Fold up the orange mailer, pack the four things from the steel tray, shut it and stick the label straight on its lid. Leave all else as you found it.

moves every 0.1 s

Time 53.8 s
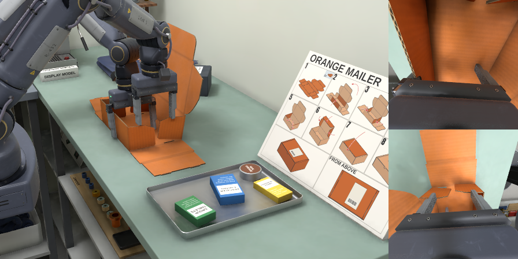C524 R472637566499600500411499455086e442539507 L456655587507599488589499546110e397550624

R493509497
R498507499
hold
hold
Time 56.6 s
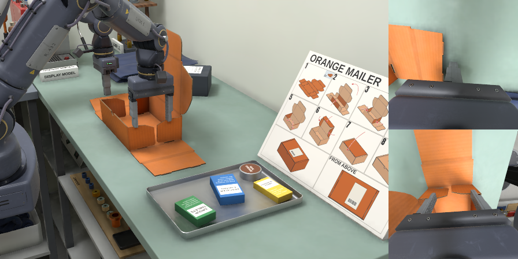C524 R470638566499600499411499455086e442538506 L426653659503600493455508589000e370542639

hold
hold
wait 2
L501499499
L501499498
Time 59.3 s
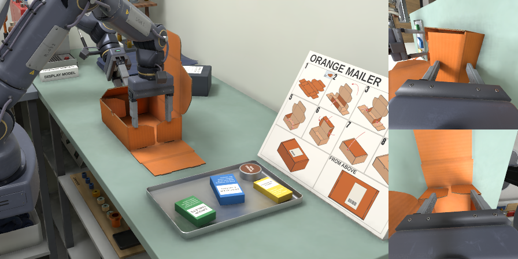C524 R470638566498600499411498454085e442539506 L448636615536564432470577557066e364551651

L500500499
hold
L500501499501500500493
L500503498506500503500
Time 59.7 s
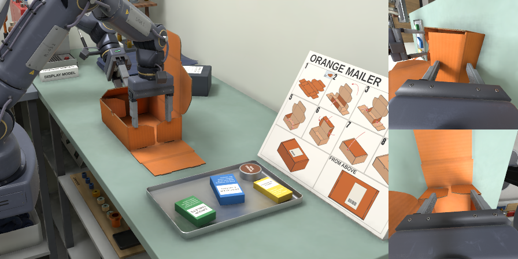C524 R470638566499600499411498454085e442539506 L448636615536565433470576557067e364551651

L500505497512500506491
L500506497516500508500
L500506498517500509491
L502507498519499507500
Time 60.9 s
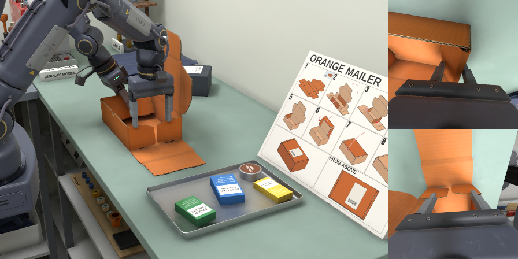C524 R470638566498600499411498455085e443539507 L449647616544589513454509588037e381529604

L498519500515499494500
L499516499511499495500
L500509500506500498500
L500502501501500499493
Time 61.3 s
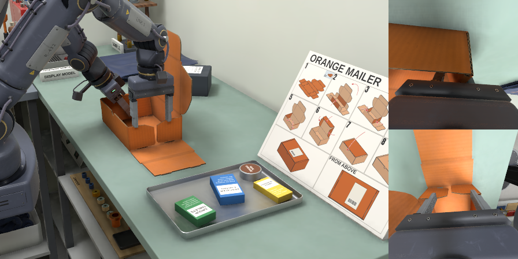C524 R470638566498600500411498455085e443539507 L449651617548584526454499589031e390534578

L499499503
L498499504500500500490
L497498507500500501490
L497499507501499501490
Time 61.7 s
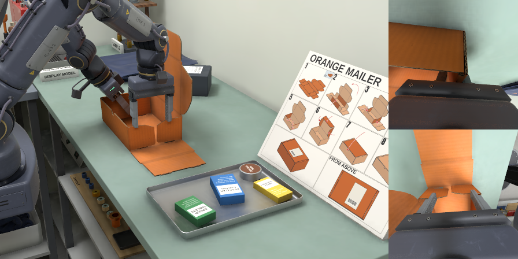C524 R470638566498600500411498455085e443539506 L448650618549584524454502589023e389533582

L497500506502499501490
L498501504502499501490
L499501503501499501491
L499501502501499501492
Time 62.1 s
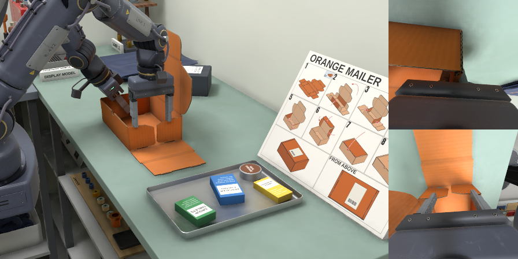C524 R470638566498600500411498455085e443539506 L448651619549584524454501589011e389533582

L500500501501500501493
L500500499501500501495
R499510498 L500500499501500501495
R495497489 L500501499
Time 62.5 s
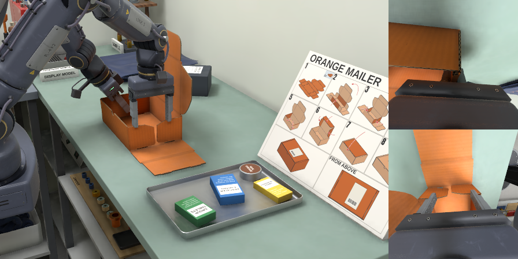C524 R470638566498600500411498455086e442539506 L448651619549584525454500589009e389533581

R490479476 L500503499500499500500
R495474471500508500500
R505484474500520500460 L499503500
R513494476499528500460 L500503500500500500500
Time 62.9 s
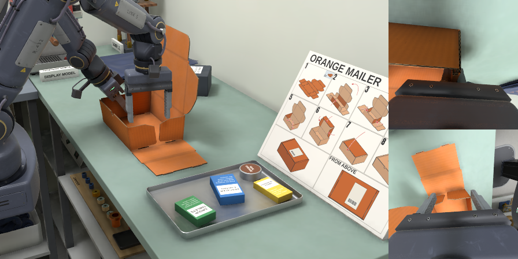C524 R470631554498600500404498472086e436533498 L448651619548584526453500588009e389533581

R515498478499530500460
R515499478500530499460
R515499478500530499460 L499503500
R516501478499530499460
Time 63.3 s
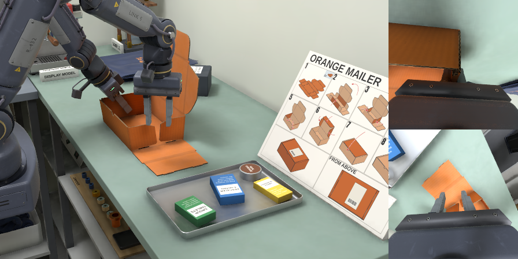C524 R477631545498600500402498518032e434532494 L448651619549584526453500589009e390533581

R517504480499530499461
R517506481500530499500
R517507482500529500500
R517509481500530500500
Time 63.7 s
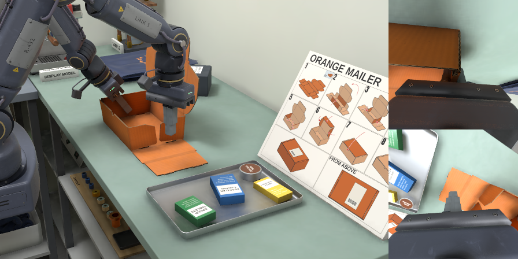C524 R485633536499600500419499558000e435532494 L448651619549583526453500588009e390533580

R517510482500530499500
R517511482499529499500
R515514484499528499500
R511528489500520499500
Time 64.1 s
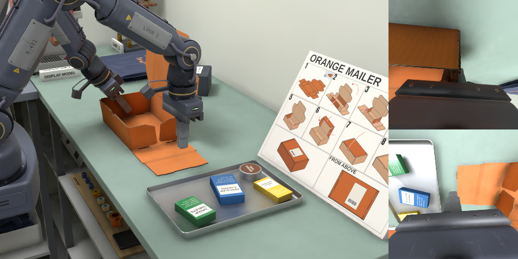C524 R492640529500600500450500587000e438534495 L448651619549583526453500588009e390533580

R507546493
R502540497500502500500
R500518500
R499501501
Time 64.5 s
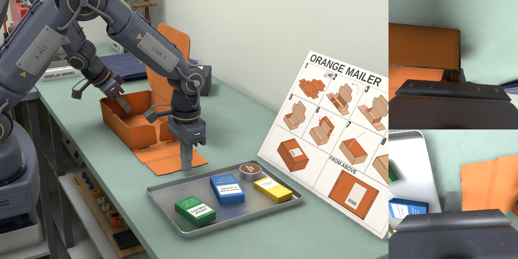C524 R494653528500600500454500589000e445540499 L448651619549583526453500588009e390533580

hold
hold
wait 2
R498499501
hold
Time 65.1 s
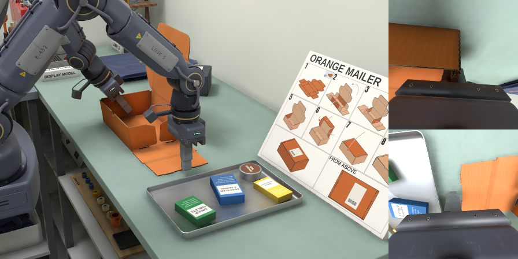C524 R494652528500600500454500589000e445540499 L448651619549583526453500589009e390533580

hold
R500508502
R500515505
R497512509
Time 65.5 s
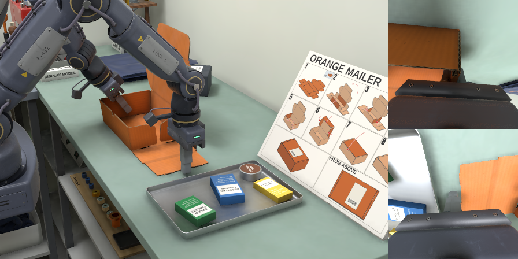C524 R494656529500600500454500589000e446542500 L448651619549583526453500588009e390533580

R494503512
R494501510
R496498506
R496489505
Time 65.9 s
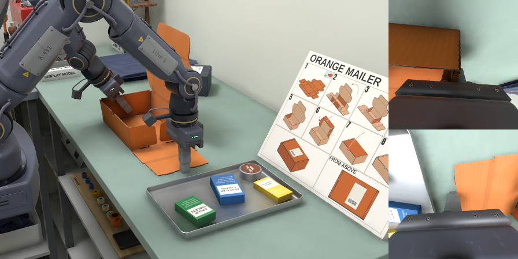C524 R493656532500600499454501589000e446542502 L448651619549583526453500588009e390533580

R496479506
R494474510
R492474513
R490477517
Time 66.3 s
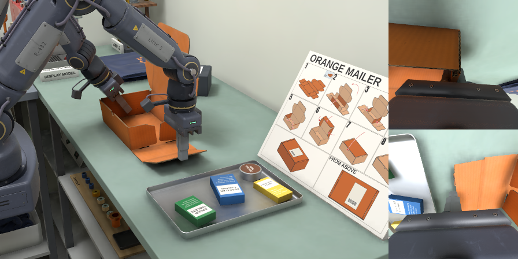C524 R491647534500600499454501589000e442537501 L448651619549583526453500588009e390533580

R491483516
R501499497
R511517478
R511531477504500502500
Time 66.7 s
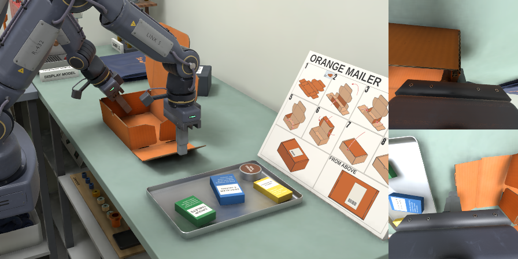C524 R492646533500600499453500588000e442538500 L448651619549583526453500588009e390533580

R504534490507500503500
R498521503508500503500
R494504510509500504500
R493487512516500509500
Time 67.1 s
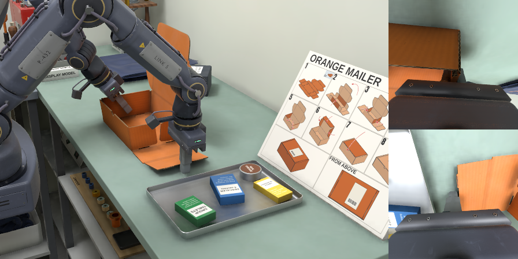C524 R492656532494599511454488588000e448543496 L448651619549583526453500588009e390533580

R493476511524500513525
R489470518529500515500
R485468527531500516540
R482471533528500514540e507516475
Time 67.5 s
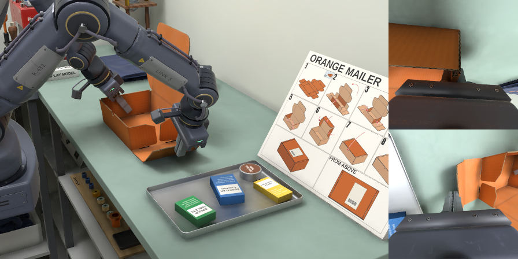C524 R488644539475584547461446575010e449547481 L448651619549583526453500588009e390533580

R481475536524500513540e508516481
R478483539518500510540e508513493
R477490542512500507527
R476493543506500503500
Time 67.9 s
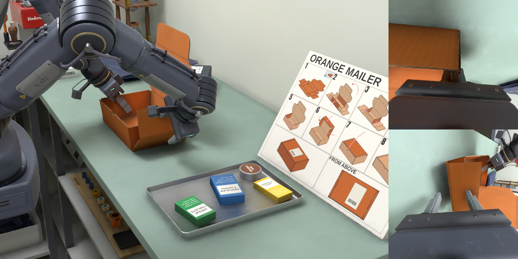C524 R480636555464563569471422556066e452552477 L448651619549583526453500588009e390534580

R476495542
R480499534498500499500
R485502525497500498500
R492503513
